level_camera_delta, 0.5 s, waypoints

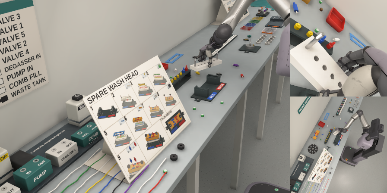R 264 605 1511, 0 100 1, -55 -1 84, 44, tips 13 10 105, 17 67 105, 3 67 105, -11 67 102. Base. Camera 711, -2 45 89, 100 5 0

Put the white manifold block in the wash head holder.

R499518409499450500485t499530492i500482497m500491498r500495500 B500500500
